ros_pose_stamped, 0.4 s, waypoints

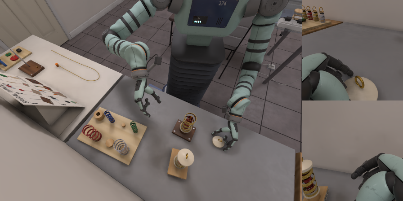R 551 -191 239, 31 64 -70, 90 -44 0, 38, tips 12 5 105, 13 74 105, 5 37 62. L 569 129 14, 39 -57 -72, -82 -57 0, 47, tips 13 2 105, 13 -80 105, 5 -37 63. Camera 784 -149 681, -51 -11 -85, -16 99 -3
right_pose: {position: {x: 0.5508, y: -0.1914, z: 0.2392}, orientation: {x: -0.782, y: -0.489, z: -0.328, w: 0.206}}
right_gripper: {position: 0.0379}
right_thumb: {thumb_x: 0.0125, thumb_y: 0.0047, thumb_z: 0.1048}
right_index: {index_x: 0.0128, index_y: 0.0738, index_z: 0.1053}
right_middle: {middle_x: 0.0052, middle_y: 0.0365, middle_z: 0.0619}
left_pose: {position: {x: 0.5695, y: 0.1287, z: 0.0139}, orientation: {x: 0.820, y: -0.432, z: 0.332, w: 0.175}}
left_gripper: {position: 0.0473}
left_thumb: {thumb_x: 0.0129, thumb_y: 0.0017, thumb_z: 0.1046}
left_index: {index_x: 0.0131, index_y: -0.0795, index_z: 0.1054}
left_middle: {middle_x: 0.0053, middle_y: -0.0370, middle_z: 0.0626}

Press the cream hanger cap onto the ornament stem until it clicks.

right_pose: {position: {x: 0.5509, y: -0.1912, z: 0.2392}, orientation: {x: -0.782, y: -0.489, z: -0.328, w: 0.206}}
right_gripper: {position: 0.0377}
right_thumb: {thumb_x: 0.0123, thumb_y: 0.0048, thumb_z: 0.1049}
right_index: {index_x: 0.0128, index_y: 0.0731, index_z: 0.1053}
right_middle: {middle_x: 0.0052, middle_y: 0.0365, middle_z: 0.0620}
left_pose: {position: {x: 0.5692, y: 0.1290, z: 0.0139}, orientation: {x: 0.820, y: -0.432, z: 0.332, w: 0.175}}
left_gripper: {position: 0.0375}
left_thumb: {thumb_x: 0.0129, thumb_y: -0.0055, thumb_z: 0.1046}
left_index: {index_x: 0.0132, index_y: -0.0710, index_z: 0.1054}
left_middle: {middle_x: 0.0053, middle_y: -0.0370, middle_z: 0.0627}
